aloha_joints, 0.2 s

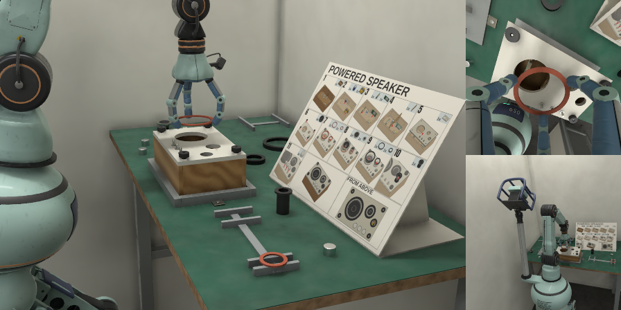R joints 6 -2 128 0 44 88, 320 -37 145, 1 -2 -100, -5 -100 2, 87, tips 0 -55 147, 43 25 147, -43 25 146. Torso joints 209. Base. Camera -30 -1246 481, 33 89 -32, 94 -34 0
[0.097, -0.040, 2.233, -0.005, 0.763, 1.529, 0.61, 0.000, -0.055, 0.147, 0.043, 0.025, 0.147, -0.043, 0.025, 0.146, 0.209, 0.000, 0.000, 0.000]

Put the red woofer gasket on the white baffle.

[0.033, -0.014, 2.261, 0.004, 0.709, 1.551, 0.51, 0.000, -0.045, 0.146, 0.032, 0.018, 0.145, -0.031, 0.018, 0.145, 0.209, 0.000, 0.000, 0.000]
